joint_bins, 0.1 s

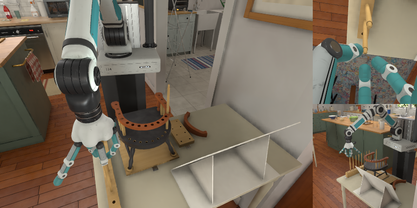R joints 4 38 88 0 54 -61, 658 -44 256, 0 0 -100, 54 84 0, 20, tips 0 -18 146, 113 -37 129, 11 14 147, -10 14 146, -113 -37 129. Torso joints 712. Base. Camera 996 66 662, -81 12 -58, 15 99 0

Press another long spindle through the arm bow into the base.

128 132 129 128 123 128 31 128 128 128 128 128 128 128 128 128 128 128 128 128 128 128 128 128 128 128
